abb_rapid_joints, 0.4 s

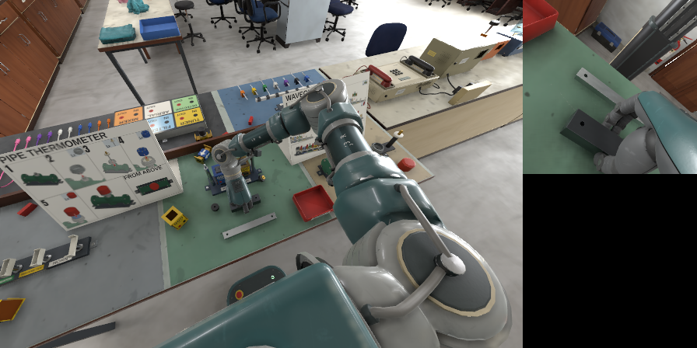R joints 83 28 -120 89 -62 75 53, 390 -85 23, 0 0 -100, -100 4 0, 27, tips 15 24 124, 23 66 126, 6 66 126, -10 42 56, -22 42 51. Torso joints 797. Base. Head -24 57. Camera 117 -31 655, 49 -22 -84, -41 -91 0
MoveAbsJ [82.5,27.6,-120.0,89.5,-62.5,75.2,53.4], vmax, fine, tool0;
g_MoveTo 27.4;
Set_thumb [15.1,23.7,124.5];
Set_index [23.4,66.1,126.0];
Set_middle [5.7,66.0,125.6];
Set_ring [-10.3,42.0,56.2];
Set_little [-21.8,41.8,51.1];
Set_torso [797.4];
Set_base [0.0,0.0,0.0];
Set_head [-24.1,57.3];

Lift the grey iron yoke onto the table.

MoveAbsJ [87.0,29.7,-118.4,93.4,-60.5,78.4,55.4], vmax, fine, tool0;
g_MoveTo 40.2;
Set_thumb [15.1,16.3,124.5];
Set_index [23.4,75.8,126.0];
Set_middle [5.7,75.7,125.7];
Set_ring [-10.3,42.0,59.2];
Set_little [-21.8,39.8,53.1];
